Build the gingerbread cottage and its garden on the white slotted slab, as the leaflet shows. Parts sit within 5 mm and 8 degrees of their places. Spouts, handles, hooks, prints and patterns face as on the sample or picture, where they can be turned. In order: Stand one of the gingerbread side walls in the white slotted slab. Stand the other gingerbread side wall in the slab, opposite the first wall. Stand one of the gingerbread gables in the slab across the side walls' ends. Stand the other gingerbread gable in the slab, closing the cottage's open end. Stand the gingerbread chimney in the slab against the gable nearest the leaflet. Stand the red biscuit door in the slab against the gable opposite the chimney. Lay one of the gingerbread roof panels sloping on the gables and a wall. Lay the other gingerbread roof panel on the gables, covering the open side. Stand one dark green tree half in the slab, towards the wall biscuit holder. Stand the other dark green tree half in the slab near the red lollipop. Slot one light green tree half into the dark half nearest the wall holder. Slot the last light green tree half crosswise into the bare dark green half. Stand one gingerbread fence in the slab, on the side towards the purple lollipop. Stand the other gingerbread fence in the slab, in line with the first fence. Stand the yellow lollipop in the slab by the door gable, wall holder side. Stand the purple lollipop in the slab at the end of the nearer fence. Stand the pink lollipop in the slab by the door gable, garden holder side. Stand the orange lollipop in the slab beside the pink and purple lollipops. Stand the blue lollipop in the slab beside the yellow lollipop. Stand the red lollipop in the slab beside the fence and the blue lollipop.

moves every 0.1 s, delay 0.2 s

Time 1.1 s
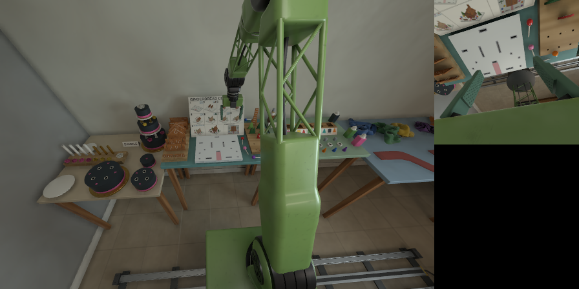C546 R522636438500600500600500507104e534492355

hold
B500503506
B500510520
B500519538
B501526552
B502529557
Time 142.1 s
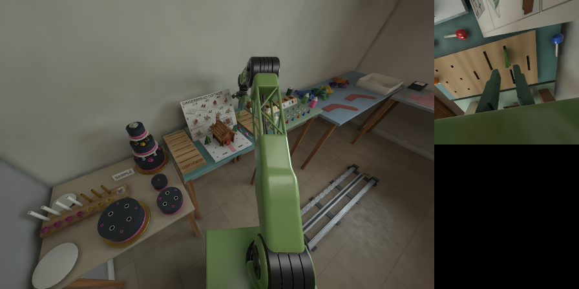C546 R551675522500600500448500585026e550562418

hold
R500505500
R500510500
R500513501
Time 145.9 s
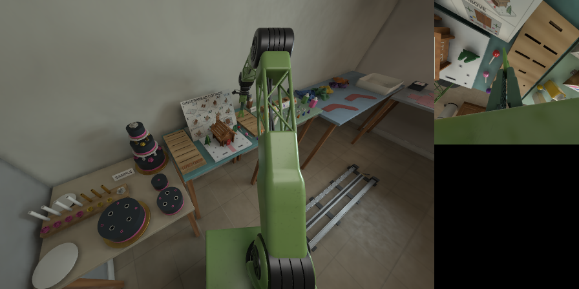C546 R548661497500600500535500594005e547532400

R488496479499518500500
R489497479500518500500
R490496478500519500500
R490497478500519501500
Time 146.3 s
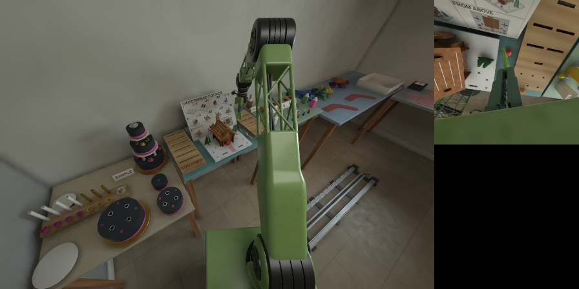C546 R543660488501600500559500581005e544526395

R489498479500518501500
R489497479500516500500
R490498481499513500500
R492500484499509500500
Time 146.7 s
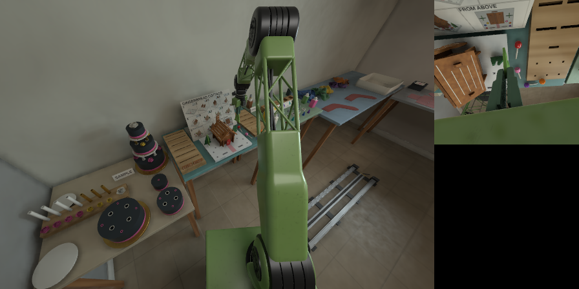C546 R539659480500600500577500564005e542521391

R495501487
R497506493500501500500
R499510498
R500508501
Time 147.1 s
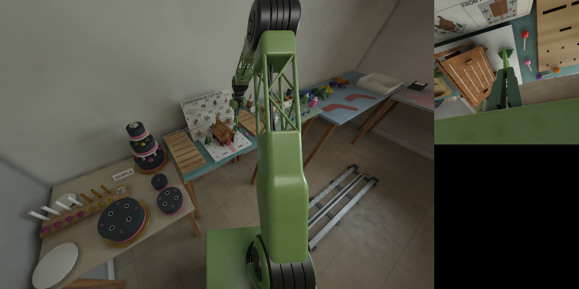C546 R535659472500600500585500553005e540518387

hold
hold
R500505500
R500511500
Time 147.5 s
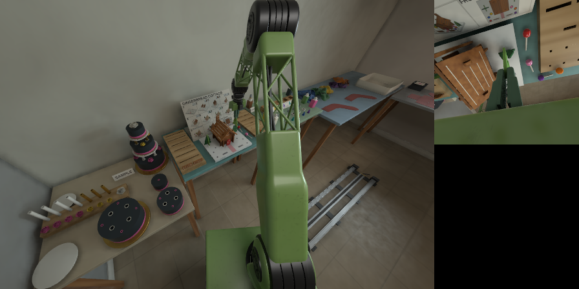C546 R535661472500600500585500553005e540519388

R500517500
R500520500
R500520500
R500517500
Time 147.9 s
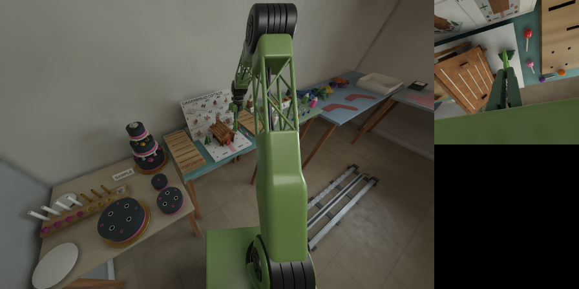C546 R535667472500600500585500553005e540522391

R500515500
R500514500
R500514500
R500513500
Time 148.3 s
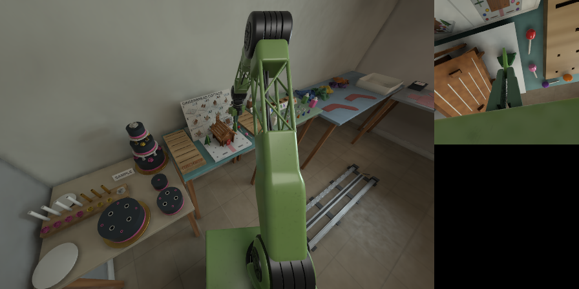C546 R535674472500600500585500553005e540526395

R500510500
R500507500
hold
hold
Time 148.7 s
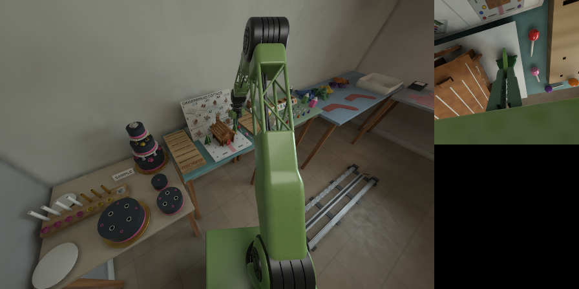C546 R535679472500600500585500553005e540528396

hold
R500500500500500500510
R500500500500500500509
hold
hold
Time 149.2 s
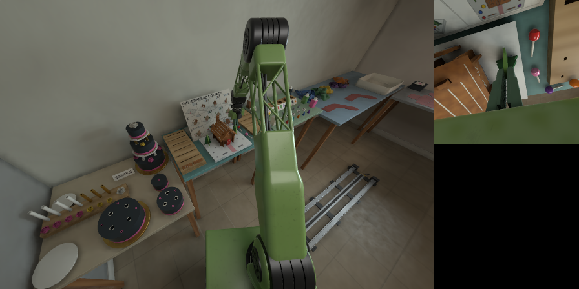C546 R535679472500600500585500553011e539528397

hold
hold
hold
hold
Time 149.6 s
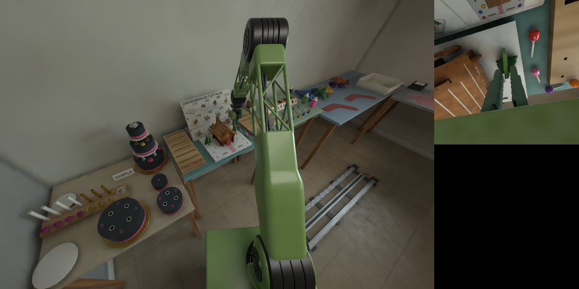C546 R535679472500600500585500553015e539528397

hold
R500495500
R500488500500500500511
R500476500
R500467500
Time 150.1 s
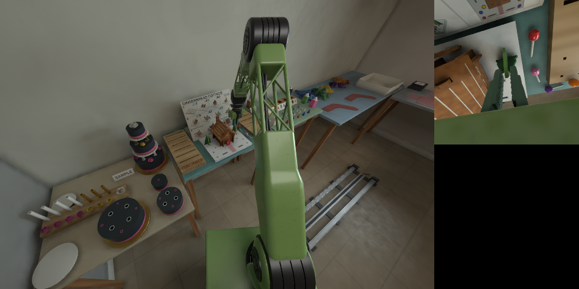C546 R535678472500600500585500553015e540528396

R500462500
R500464500
R500473500
R500483500
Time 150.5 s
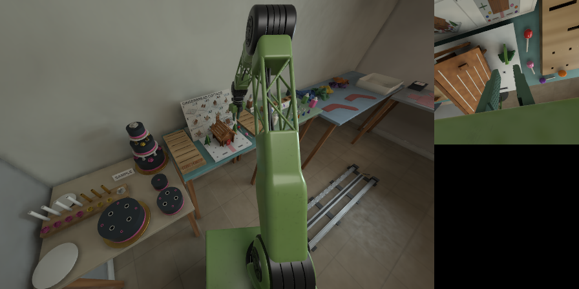C546 R535662472500600500585500553026e540519389

R500493500
hold
hold
hold
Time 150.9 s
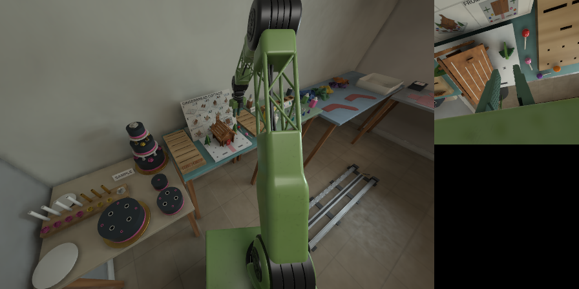C546 R535658472500600500585500553026e540517386

B500501500
B497507499
R499500500 B491518496
B484530493
B478541491
B474548490
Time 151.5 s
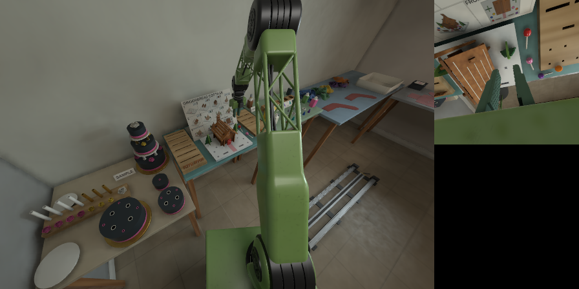C546 R535658472500600500585500553026e540517386

B471553489
B470554488
B470552488
B472547490
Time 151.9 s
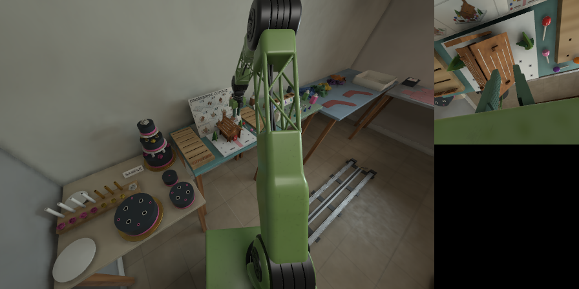C546 R535658472500600500585500553026e538517385

B477540492
B482530493
B488518495
hold
